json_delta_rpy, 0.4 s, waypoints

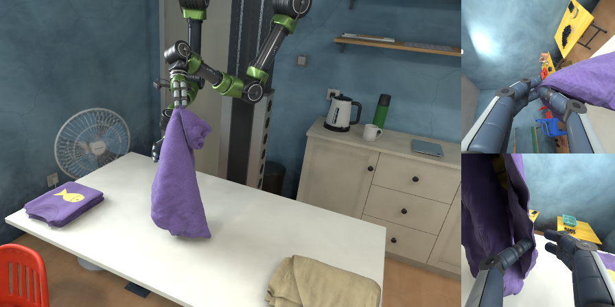R 579 -51 240, 96 16 -24, 22 -94 24, 19, tips 0 -18 145, 12 18 146, -12 18 146. L 618 55 475, 78 56 -28, -23 -16 -96, 0, tips 0 6 145, 12 -3 148, -12 -4 146. Base. Camera 1487 611 798, -83 -36 -42, -42 90 7

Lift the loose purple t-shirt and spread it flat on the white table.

{"right": {"thumb": {"thumb_x": 0.0, "thumb_y": 0.1, "thumb_z": 0.0}, "index": {"index_x": 0.0, "index_y": -0.2, "index_z": -0.2}, "middle": {"middle_x": 0.0, "middle_y": -0.1, "middle_z": 0.0}}, "left": {"position": {"x": -0.1, "y": 0.1, "z": 0.1}, "thumb": {"thumb_x": 0.0, "thumb_y": -26.9, "thumb_z": -16.4}, "index": {"index_x": 0.0, "index_y": 23.1, "index_z": -13.4}, "middle": {"middle_x": 0.0, "middle_y": 19.7, "middle_z": -10.7}}}
